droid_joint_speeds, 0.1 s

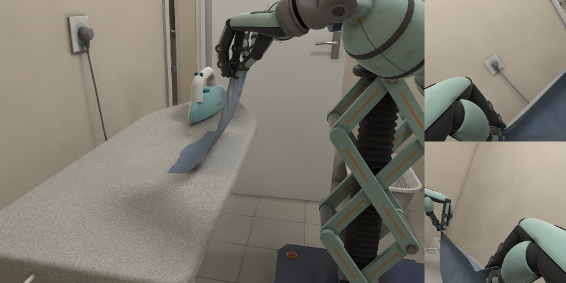R joints 83 -13 -86 96 15 -52 89, 395 377 1107, 17 65 -74, 59 53 60, 0, tips 15 40 125, 22 50 126, 5 48 126, -12 47 122. L joints -30 65 68 85 111 -76 -45, 391 646 1106, 42 -18 -89, -83 31 -45, 0, tips 16 -40 125, 22 -51 126, 3 -46 125, -12 -47 122. Torso joints 405. Camera 265 1332 1214, 22 -91 -34, -97 -24 0

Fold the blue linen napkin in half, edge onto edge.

[1.07, -0.06, 0.07, 0.03, 0.98, -0.08, 0.69, 0.99, 0.000, 0.000, 0.000, 0.000, 0.000, 0.000, 0.000, 0.000, 0.000, 0.000, 0.000, 0.000, 0.13, 0.47, 0.51, -0.07, -0.40, -0.86, 0.69, 0.99, 0.000, 0.000, 0.000, 0.000, 0.000, 0.000, 0.000, 0.000, 0.000, 0.000, 0.000, 0.000, -0.077]
